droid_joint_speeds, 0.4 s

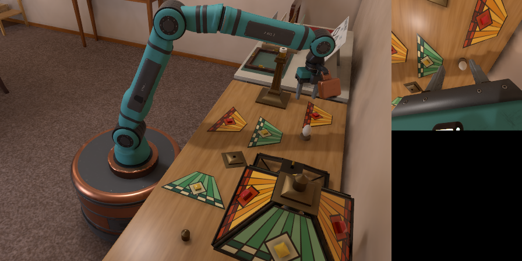R joints -36 18 82 0 80 78, 690 457 169, 0 0 -100, 67 74 0, 58. Base. Camera 1061 -620 809, -53 58 -62, 74 68 1

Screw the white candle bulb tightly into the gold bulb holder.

[0.13, 0.12, 0.08, 0.00, -0.21, -0.47, 0.48, 0.000, 0.000, 0.000]
